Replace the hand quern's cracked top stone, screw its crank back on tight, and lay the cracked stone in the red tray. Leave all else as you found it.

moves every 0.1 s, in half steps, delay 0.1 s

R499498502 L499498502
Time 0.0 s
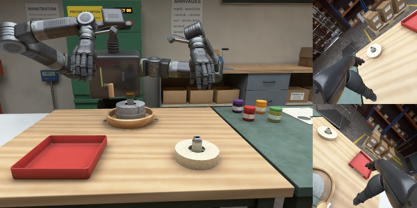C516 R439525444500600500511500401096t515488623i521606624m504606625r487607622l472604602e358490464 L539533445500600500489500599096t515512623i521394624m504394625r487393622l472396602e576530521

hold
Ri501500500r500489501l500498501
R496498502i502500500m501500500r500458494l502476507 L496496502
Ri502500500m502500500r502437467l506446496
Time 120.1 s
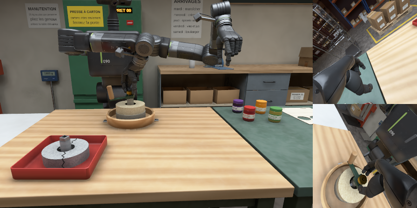C516 R472545471501600501437500578039t515520624i524574625m506574625r490540566l479539559e415493465 L566513449500600500489500599033t515487624i515420625m506457574r490459566l479461560e576508536

hold
hold
Rt500504500i500496500m500496500
Rt500505500i500495500m500495500
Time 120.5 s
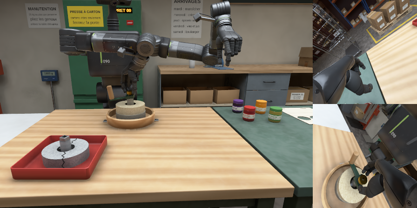C516 R472545471500600501435499576039t515520624i524574625m506574625r490540566l479539559e416493465 L565513449500600500489500599033t515487624i515420625m506457574r490459566l479461560e576508536

Rt500505500m500495500
Rt500504500i500495500m500495500
Rt500504500i500496500m500495500
Rt500501500i500495500m500495500
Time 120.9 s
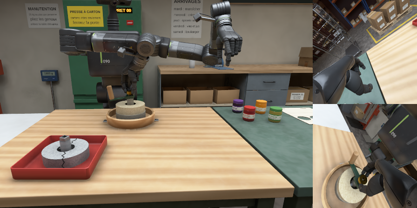C516 R472545471500600501435500576028t515525624i524568625m506568625r490540566l479539559e416493465 L565513449500600500489500599033t515487624i515420625m506457574r490459566l479461560e576508536

Rt500503499i499498499m500498499
R497498501t501511497i499495499m500496498r500500498l500501498
Rt502519495i499492498m500493497r500500497l501500497
R497498501498504499500t502520494i499491497m500491496l501500497
R496498502498526499500t502520494i498490497m500490496r500500497l501500497
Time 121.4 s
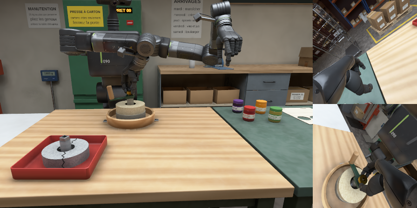C516 R472545471500600500435500576024t515528624i524567625m506566625r490540564l479539557e416493465 L566513449500600500489500599033t515487624i515420625m506457574r490459566l479461560e576508536

R496498502500552500500r500500497e469502489
R497498501500582500500l500500498
R497498501500606500500m500491497r500501497l500500498e422506477
R496498502501618498500
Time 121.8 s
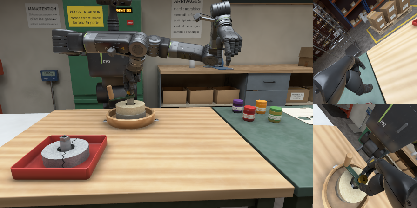C516 R472545471500600500471500596023t513528624i524566625m506565625r490540560l479539554e410494463 L565513449500600500489500599033t515487624i515420625m506457574r490459566l479461560e576508536

R497498501501622498500t505519495r500501497l500501498e394496483
R499498502500620500500
R499498502498620499500e396472498
R496498502499618497500t504519494i499489497r500501499l500501499
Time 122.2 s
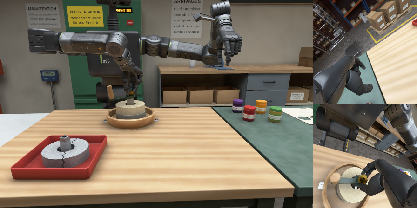C516 R472545471499600500552501586023t514528624i524566625m506565625r490541557l478540552e389493459 L565512449500600500489500599033t515487624i515420625m506457574r490459566l479461560e576508536

R496498502499614497500e426426514
R498498503501596498500e460404521
R498498503499578497500t505519494r500501499l500501499
R498498503499568497500
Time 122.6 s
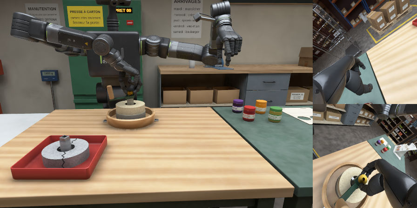C516 R472545471499600500595501530022t514528624i525566625m506565625r490542557l478541551e375480461 L565512449500600500489500599033t515487624i515420625m506457574r490459566l479461560e576509536

R499498502498564499500
R498498503500558500500
R498498503500554500500e531438525
R498498503502552501500e511494502
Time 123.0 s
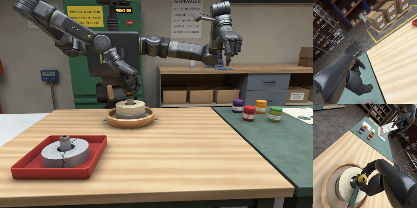C516 R472545471500600500599500488022t514528624i525566625m506565625r490543556l478542551e379460468 L565512449500600500489500599033t515487624i515420625m506457574r490459566l479461560e576508536

R498498503501552498500e494532484
R498498503500566500500e502560472
R498498503500588500500
R501498503500606500500
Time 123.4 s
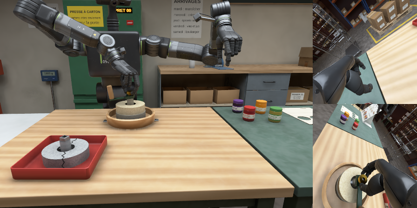C516 R471545471499600501586501449022t514528624i525566625m506565625r490543556l478542551e379463466 L565512449500600500489500599033t515487624i515420625m506457574r490459566l479461560e576509536

R501498503498616499500
R501498503497620501500
R502498501499620502500t506520494e610538501
R500498500499622502500e598588490
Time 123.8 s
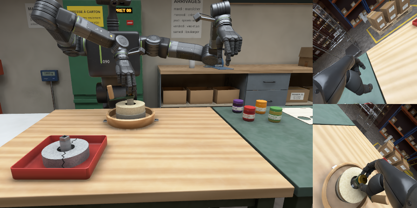C516 R472545471501600500525500403022t514528624i524566625m506565625r490543556l478542551e395466465 L565512450500600500489500599033t515487624i515420625m506457574r490459566l479461560e576508536

R499498502500622500500e585596494
R499498502502614501500
R499498502501592503500
R499498502501564503500t508520494e542512513
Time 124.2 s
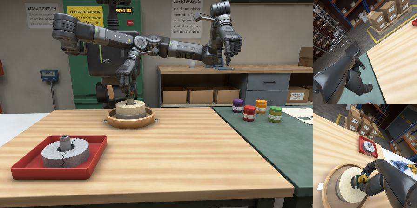C516 R472545471501600500449500414022t513528624i524566625m506565625r490543556l478542551e411481465 L565512449500600500489500599033t515487624i515420625m506457574r490459566l479461560e576508537

R497498501500532500500
R497496501500512500500
hold
hold
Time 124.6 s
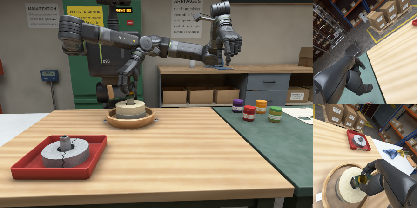C516 R472545471501600499432500426022t515528624i524566625m506565625r490543556l478542551e416482466 L565512450500600500489500599033t515487624i515420625m506457574r490459566l479461560e576508536

R500498500502500501500t505516496i498492498m500494498
R500498500502494501500t502506499i499497499m500498499
R498498499502474501500t500499500i500501500m500501500
R498498499502450501500t500499500m500501500
R498498499502418501500t500498500i500501500m500501500e451490484
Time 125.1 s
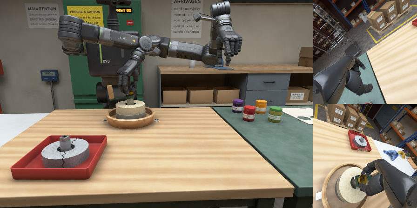C516 R472545471500600499437500422025t514527624i524567625m506566625r490543556l478542551e415482466 L565512450500600500489500599033t515487624i515420625m506457574r490459566l479461560e576508536

R499498502502394501500t500498500i500502500m500502500e427506476
R496498502500382500500t500495500i500505500m500505500r500500501l500500501e409518474
R493498503500380500500t500494500i500506500m500506500r500500503l500498504e396526477
R494498501500382500500m500505500r500499503l500499503
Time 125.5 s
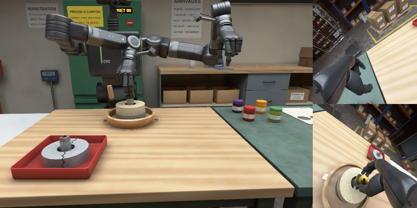C516 R472545471500600500498500400031t515523624i524570625m506569625r490543556l478542551e402482462 L566512449500600500489500599033t515487624i515420625m506457574r490459566l479461560e576508536

R497496501501382498500t500498500r500498507l501499504
R497498501501384498500l501500503e396512501
R496498502501388498500t500501500r500500504l500500503
R496498502501398498500r500500502l500500502
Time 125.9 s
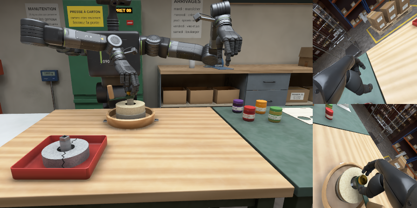C516 R472545471499600500572501430040t515519624i524574625m506574625r490540563l478540556e380485460 L565513449500600500489500599033t515487624i515420625m506457574r490459566l479461560e576508536

R497498501501410498500r500500502l500500502
R498498499501418498500l501499502
R498498499501420498500l501499502
R498498499501420498500
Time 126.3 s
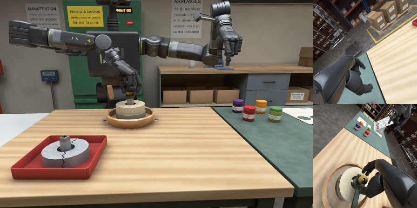C516 R472545471499600499599501488039t515520624i524574625m506574625r490541566l478540558e371487461 L565512449500600500489500599033t515487624i515420625m506457574r490459566l479461560e576509536

R497498501501418498500
R497498501500410500500
R499498502500400500500
R499498502500390500500
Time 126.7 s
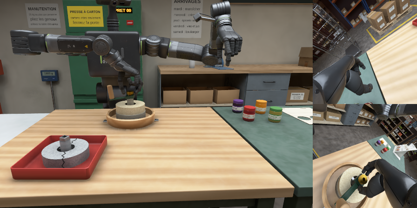C516 R471545471500600500590501544039t515520624i524574625m506574625r490541566l479539560e374496460 L565512449500600500489500599033t515487624i515420625m506457574r490459566l479461560e576509536

R499498502500382500500
R498498503500380500500e612508504
R498498503500380500500e615486511
R498498503499378502500e615464518
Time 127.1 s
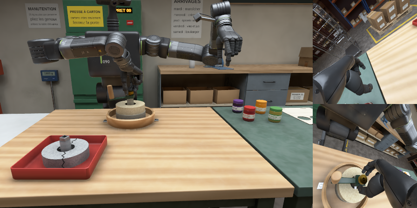C516 R472545471500600500533500594039t515520624i524574625m506574625r490541566l479539560e392502459 L566513449500600500489500599033t515487624i515420625m506457574r490459566l479461560e576508536

R499498502499380502500e609458524
R497498501497394501500e592454524
R496498499497416501500
R496498499496448502500
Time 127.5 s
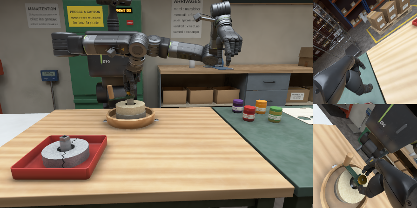C516 R472545471501600501455499589039t515520624i524574625m506574625r490541566l479539560e411495463 L566513449500600500489500599033t515487624i515420625m506457574r490459566l479461560e576508536

hold
R497498501499494502500
hold
hold
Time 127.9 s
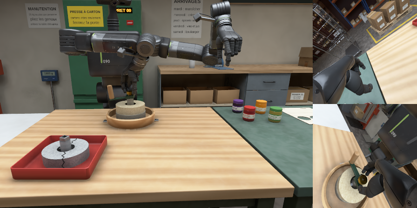C516 R472545471500600500436500576039t515520624i524574625m506574625r490541566l479539560e416493465 L565513449500600500489500599033t515487624i515420625m506457574r490459566l479461560e576508536

Rt500504500i499496500m500496500
R499498502498500499500t500505500i499495500m500495500
Rt500505500i500495500m500495500
Rt500505500i500495500m500495500
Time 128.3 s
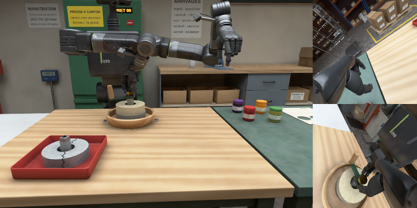C516 R472545471500600500435500576031t515524624i523570625m506570625r490541566l479539560e416493465 L565512449500600500489500599033t515487624i515420625m506457574r490459566l479461560e576508536

R496498502t500504500i500495500m500495500
Rt500499500i500495500m500495500
Rt501504499i500498499m500498499
Rt501513497i499496499m500496498r500500498l500500498
Rt502520495i499493498m500493497r500500497
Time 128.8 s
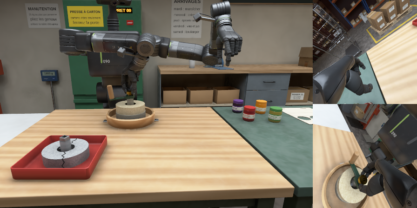C516 R472545471500600500435500576026t515525625i524566626m506566626r490541566l479539560e416493465 L565512449500600500489500599033t515487624i515420625m506457574r490459566l479461560e576508536

R497498501500504500500t502521494i499491498m500492497l501500497
R496498502500524500500t503521494i499490497m500490496r500500497e491498496
R496498502500552500500r500500497l501500498
R496498502500584500500i498490497l500500498e447502482
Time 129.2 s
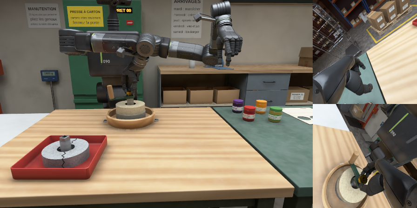C516 R472545471500600500440500580023t514528624i524566625m506566625r490541563l479539557e415493465 L566513449500600500489500599033t515487624i515420625m506457574r490459566l479461560e576508536

R496498502501606498500r500500497l500500498
R496498502501618498500
R496498502501620498500r499500497l500501498e397498482
R499498502500620500500
